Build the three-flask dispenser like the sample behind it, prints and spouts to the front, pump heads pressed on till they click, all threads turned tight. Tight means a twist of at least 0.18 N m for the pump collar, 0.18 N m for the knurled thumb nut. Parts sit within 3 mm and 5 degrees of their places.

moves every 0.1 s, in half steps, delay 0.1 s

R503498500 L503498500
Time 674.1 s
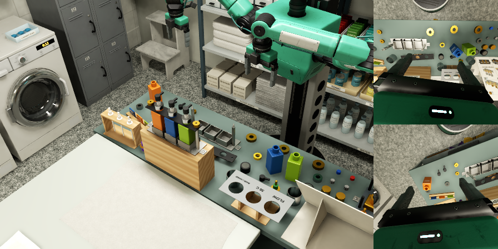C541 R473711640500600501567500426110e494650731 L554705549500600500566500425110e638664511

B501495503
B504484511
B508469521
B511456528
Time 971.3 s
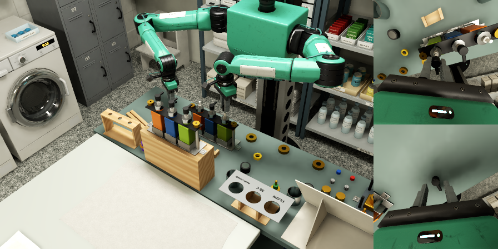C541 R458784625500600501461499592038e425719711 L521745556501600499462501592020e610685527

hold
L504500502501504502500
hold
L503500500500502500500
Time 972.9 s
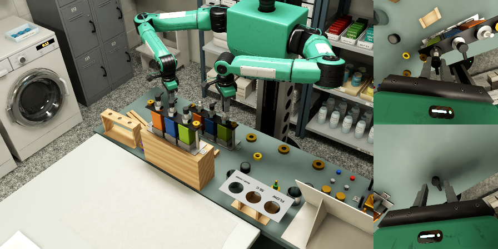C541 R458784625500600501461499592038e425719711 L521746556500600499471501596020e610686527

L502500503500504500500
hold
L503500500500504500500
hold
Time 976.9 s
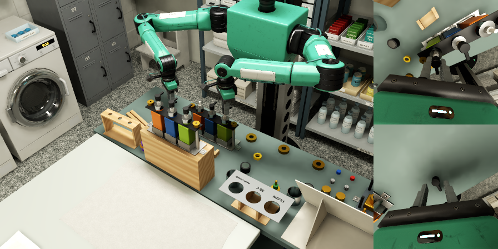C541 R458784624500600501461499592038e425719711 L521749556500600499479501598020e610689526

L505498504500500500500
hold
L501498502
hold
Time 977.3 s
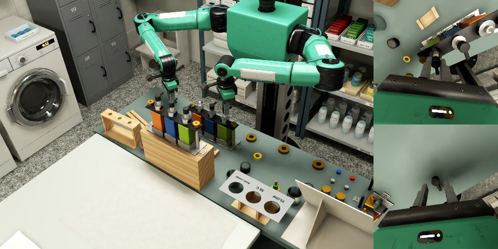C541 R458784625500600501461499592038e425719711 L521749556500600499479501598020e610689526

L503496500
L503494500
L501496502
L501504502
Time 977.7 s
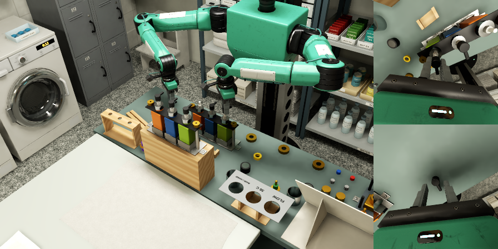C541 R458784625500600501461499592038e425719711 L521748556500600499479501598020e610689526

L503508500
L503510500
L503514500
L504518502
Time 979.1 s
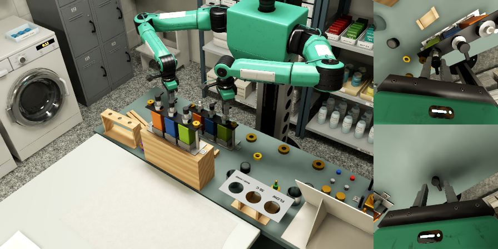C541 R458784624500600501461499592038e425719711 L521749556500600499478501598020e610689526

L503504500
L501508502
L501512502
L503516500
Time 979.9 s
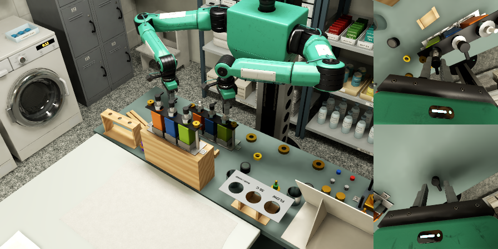C541 R458784624500600501461499592038e425719711 L521749556500600499478501598020e610689526

hold
hold
L504490502502500499500
L504480502
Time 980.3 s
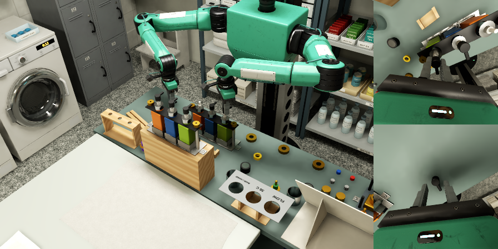C541 R458784625500600501461499592038e425719711 L522749556500600499478501598020e610689526

L501474502
L501472502
L503478500
L503486500
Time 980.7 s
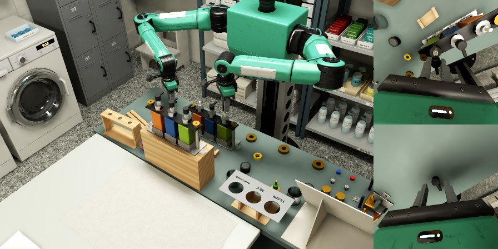C541 R458784625500600501461499592038e425719711 L522744556500600500478500598020e610687527

L503494500
hold
hold
L503500500
L503504500500502500500
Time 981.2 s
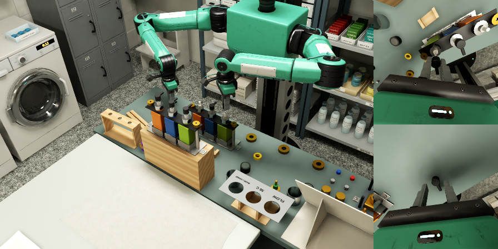C541 R458784625500600501461499592038e425719711 L522743556500600500478500598020e610687527

L503506500
L503506500500502500500
L503506500500504500500
L503506500
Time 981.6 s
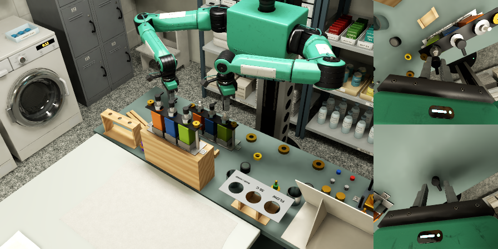C541 R458784625500600501461499592038e425719711 L522744556500600500479500598020e610687527

L502506499498502501500
L502506499498502501500
L503508500500502500500
L501508502
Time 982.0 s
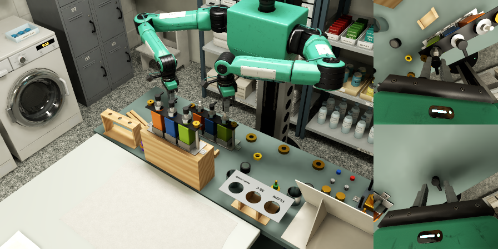C541 R458784625500600501461499592038e425719711 L522746556500600499481501598020e610688526

L501510502
L503510500
L504510502
L504508502
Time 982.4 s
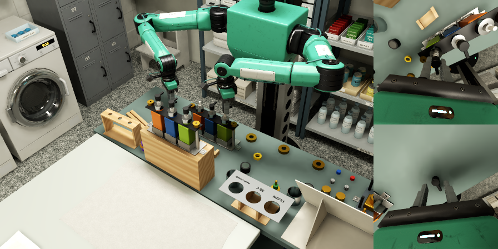C541 R458784625500600501461499592038e425719711 L522748556500600499482501598020e610690526

L503508500
L503510500
L503514500
L503518500
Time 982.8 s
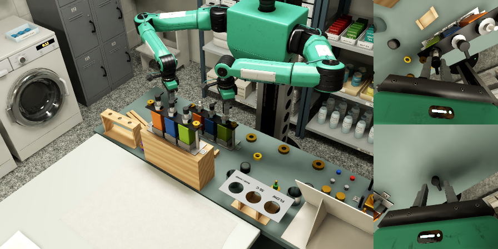C541 R458784625500600500461499592038e425719711 L522749556500600499482501598020e610690526

L502500499
hold
hold
L504498502
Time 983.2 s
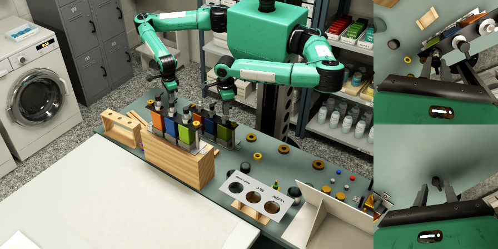C541 R458784624500600501461499592038e425719711 L521749556500600500482500598020e610690526

hold
hold
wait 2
L502494503
L502496503
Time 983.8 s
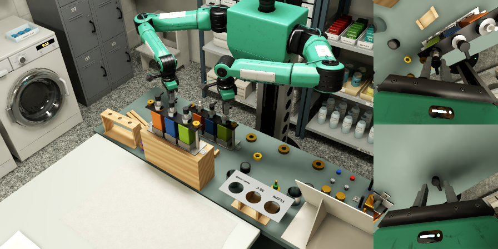C541 R458784624500600501461499592038e425719711 L522749556500600499482501598020e610690526

L502502503
L503508500500502500500
L503510500
L503514500
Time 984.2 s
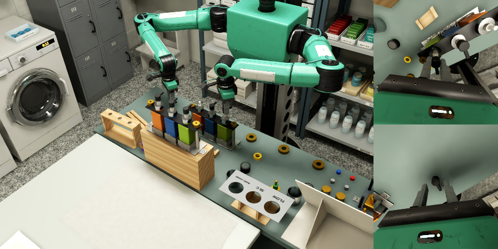C541 R458784625500600500461499592038e425719711 L522749556500600499482501598020e610690526

L503518500
L502500499
hold
hold
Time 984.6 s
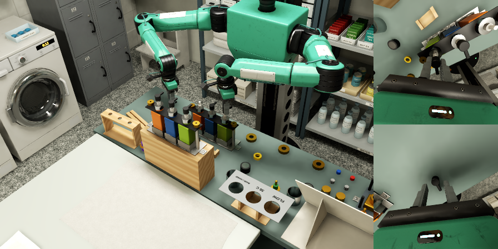C541 R458784625500600501461499592038e425719711 L521749556500600499482501598020e610690526

hold
hold
hold
hold
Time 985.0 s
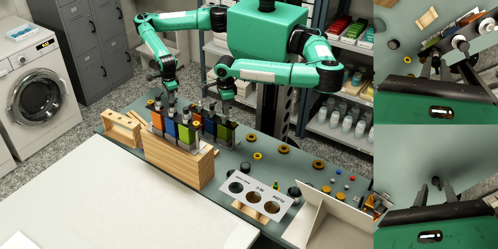C541 R458784625500600501461499592038e425719711 L521749556500600499483501598020e610690526

L503498500
L503494500501498502500
hold
L504500499
L503506500
L503510500
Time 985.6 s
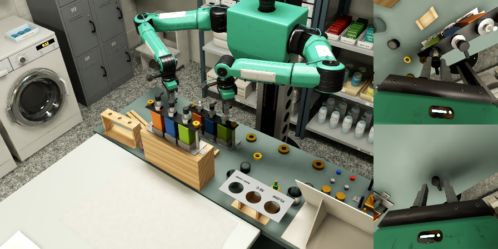C541 R458784625500600501461499592038e425719711 L522749556500600500482500598020e610690526

L503512500
L503518500
L502500499500500500500
L503500500
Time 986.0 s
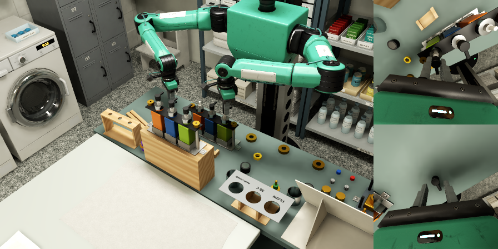C541 R458784625500600500461499592038e425719711 L522749556499600500482500598020e610691526

hold
hold
hold
L503498500
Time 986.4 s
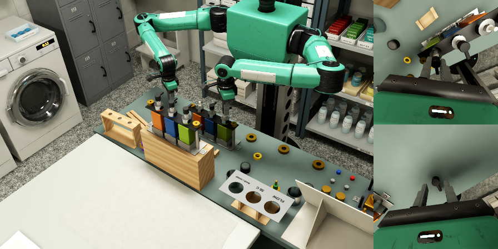C541 R458784625500600501461499592038e425719711 L522749556499600500482500598020e610691526

hold
L503498500500500497500
L502494503503500493500
L502496503503500493500
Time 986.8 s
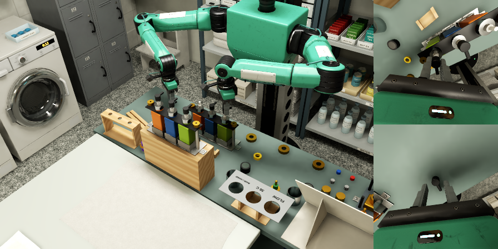C541 R458784624500600501461499592038e425719711 L522749556500600500482500598020e610691526

L501502502
L503508500
L503510500
L506514501
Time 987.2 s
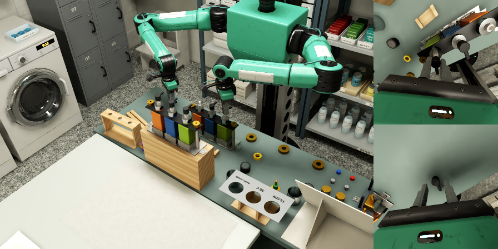C541 R458784625500600501461499592038e425719711 L521749556503600501482500598020e609691526

L506518501
L502500499500500500500
L503500500
hold
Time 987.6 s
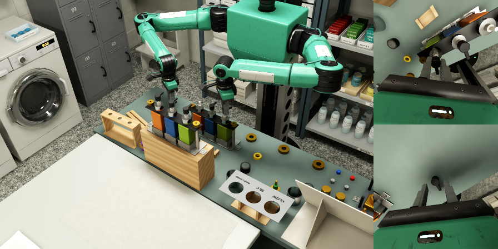C541 R458784625500600500461499592038e425719711 L521749556502600500482500598020e609691526

hold
L504498502
hold
hold
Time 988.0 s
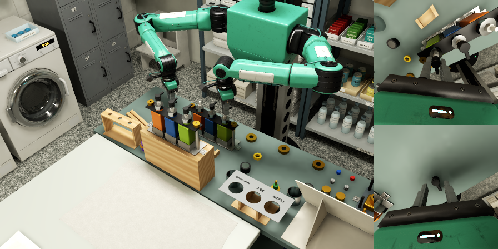C541 R458784625500600501461499592038e425719711 L521749556502600501482500598020e609691526

L503506500502500499500
L504514502
L504520502
L506526501
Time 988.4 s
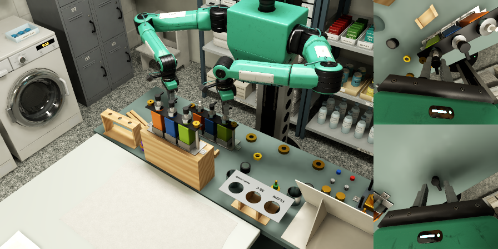C541 R458784625500600500461499592038e425719711 L521750556502600501481499598020e609691526

L506528501
L506532501
L506532501
hold
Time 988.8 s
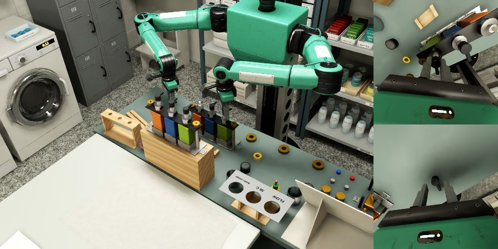C541 R458784625500600500461499592038e425719711 L521751556502600501481500598021e609692526

hold
L506516501
L506508501
L506502501
L506496501
L504494502
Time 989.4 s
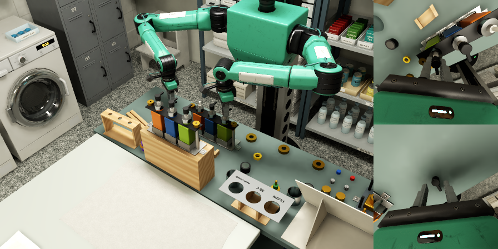C541 R458784624500600501461499592038e425719711 L521751556503600501482499598020e609692526

L504494502
hold
hold
R503506500
R504516502 L504498502500500500512
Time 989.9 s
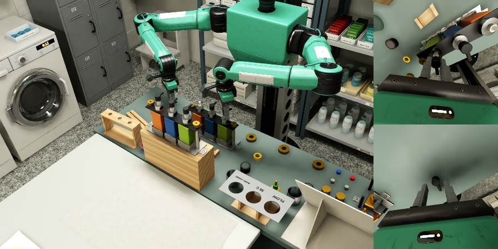C541 R458784624500600500461499592038e425720711 L522751556503600501481499598020e609692526

R502524503
R501528502 L503496500
R502524499 L500486500
R502520499 L504472499
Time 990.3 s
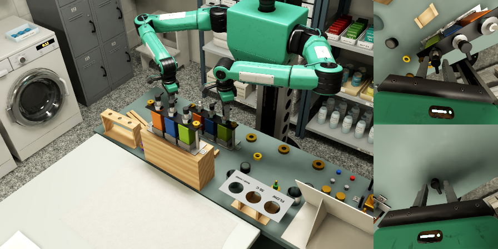C541 R458788625500600501461499592038e425721711 L522751556503600501481499598032e609692526

R503512500 L524452493
R503506500498500501472 L549440486
R503500500 L584446471498500501500
L612464461e616496499
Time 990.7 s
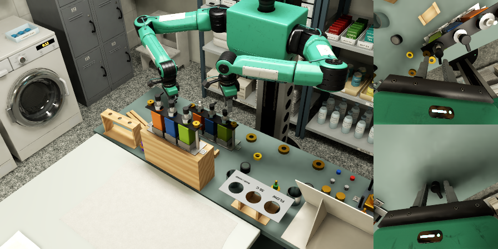C541 R458792625499600500461500592025e425723710 L528740554503600501482499598032e620688526

R503498500500500500500 L624474455500500503500e635506506
L624478455e634514514
L626478456e630520522
L622478459500500500500e625526530
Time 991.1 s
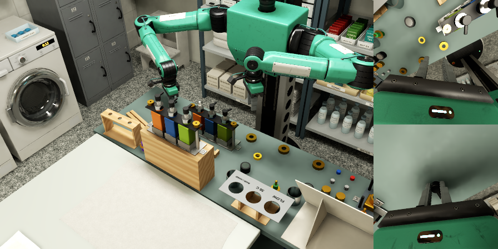C541 R458792625499600500461500592020e425723711 L551735545501600500482500598032e642689527

L618484459498500501500e617530535
L612492461e605534539
L591506466e583532535
L571520475500500500500
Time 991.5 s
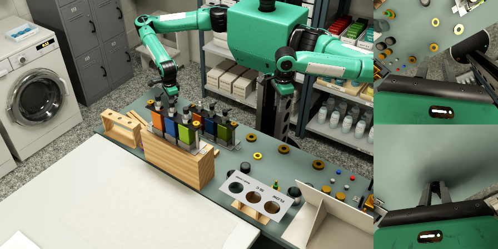C541 R458792625499600500461500592020e425723711 L576732536500600500482500598032e667695535

L540524487
L518520495
L507510500
hold
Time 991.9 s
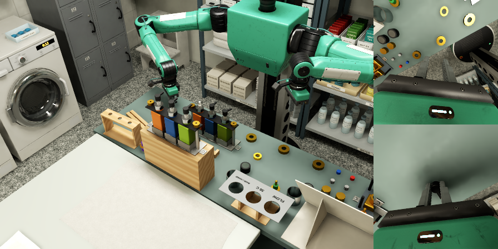C541 R458792624499600500461500592020e425723710 L586737532500600500482500598032e678701540

hold
L500498503
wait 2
L500498503
R500500503 L498498504
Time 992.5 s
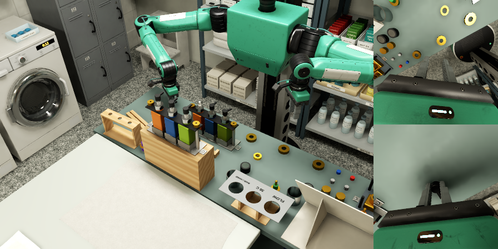C541 R458792624499600500461500592020e425723710 L586737532500600500482500598032e677701540

hold
hold
hold
R501488502
R501472502
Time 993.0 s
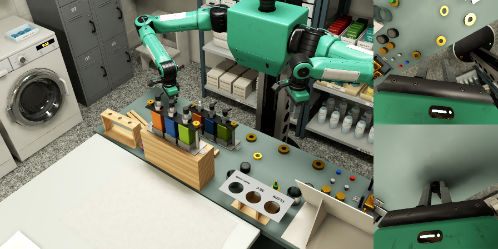C541 R458792625499600500461500592020e425723711 L585737533500600500482500598032e677701540

R501448502
R503426500
R507406495
R516396484500498500500e496458476 Le496500498
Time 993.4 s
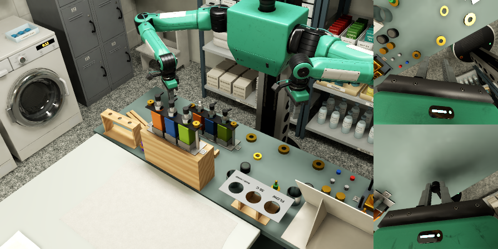C541 R458780624499600500461500592020e425719711 L585737533500600500482500598032e677701540

R533402460500496500500
R550416439502494499500
R556424427502492499500
R556426427500492500500
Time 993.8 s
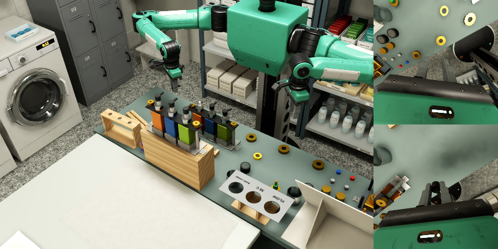C541 R466760614500600500458500591020e424711700 L585737533500600500482500598032e677701540

R559424427498490501500
R560426429499490498500e521458400
R561432426499488498500e528458400
R563442422500488500500
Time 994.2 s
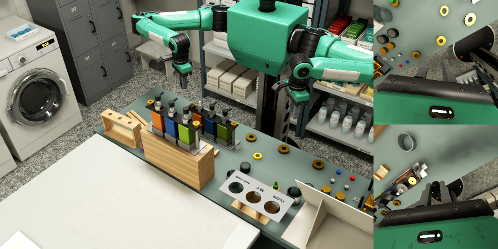C541 R478744598500600500452500588020e427704678 L585737532500600500482500598032e677701540

R562468421500490500500
R556492427498492501500
R547512441497494500500
R535522459
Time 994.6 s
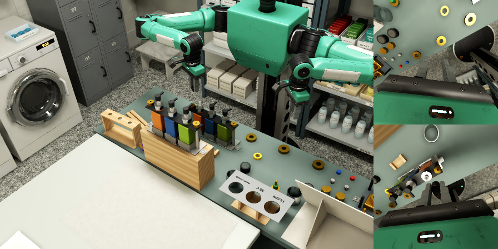C541 R491739581499600500446499584020e435698657 L586737532500600500482500598032e677701540

R520522479499498498500
R509518492
hold
R500502503
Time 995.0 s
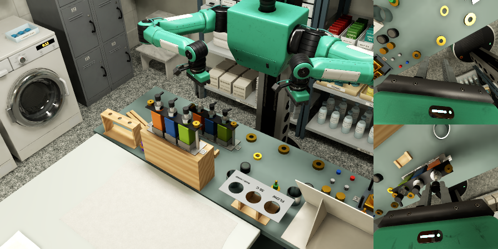C541 R494744577500600500444500583020e439700650 L586737532500600500482500598032e677701540

hold
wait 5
R499500506
R498504504
R498508504
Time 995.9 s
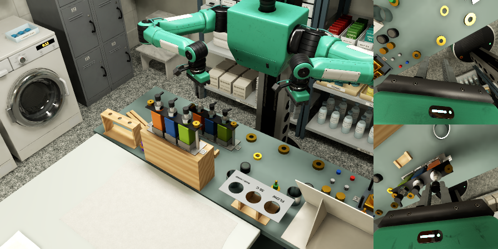C541 R494744577500600500445500583020e439701650 L586737532500600500482500598032e677701540

R500510503
R500510503
R500510503
R500510503
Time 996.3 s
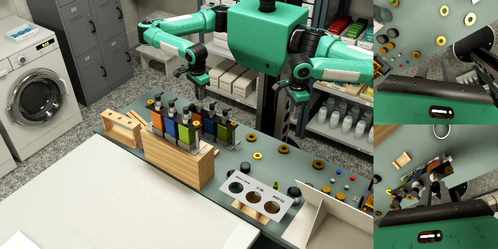C541 R494746577500600500445500583020e438702651 L586737532500600500482500598032e677701540

R501510504
R501510504
R500510503
R500510503
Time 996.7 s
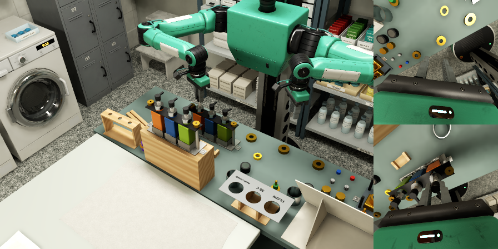C541 R494749577500600500445500583020e438703651 L586737532500600500482500598032e677701540

R500510503
R500510503
R500512503
R500514503
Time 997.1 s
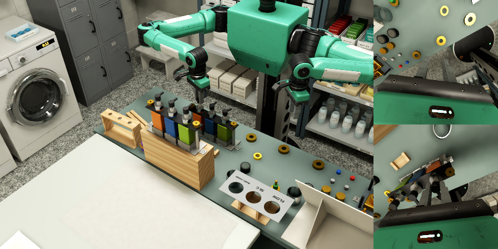C541 R494750577500600500445500583020e438704651 L586737532500600500482500598032e677701540

R500516503
R498500501500500500500
R500498503
hold
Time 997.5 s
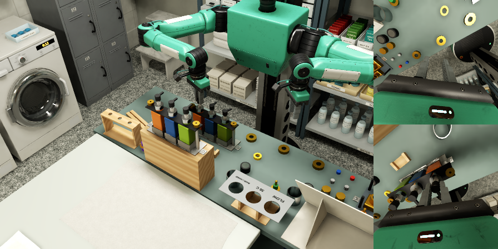C541 R494751576500600500445500583020e438704651 L586737532500600500482500598032e677701540

hold
hold
hold
R501500504
R501508504
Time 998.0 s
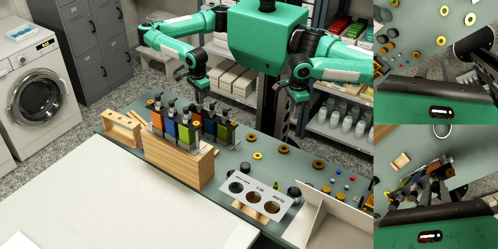C541 R494751577500600500445500583020e438704651 L586737532500600500482500598032e677701540

R501516504
R501522504
R500530503
R500534503
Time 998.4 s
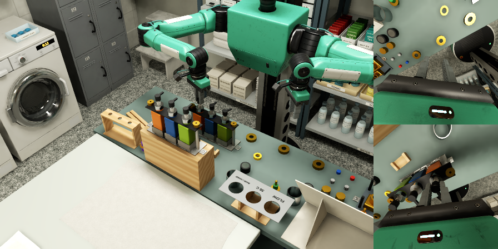C541 R494751577500600499445501583020e438705651 L586737533500600500482500598032e677701540

R501528504
R501530504
hold
hold
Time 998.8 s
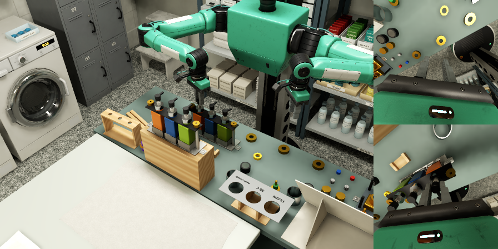C541 R494752577499600499445501583020e438705651 L586737533500600500482500598032e677701540

hold
R501518504
R501510504
R501502504
R501494504
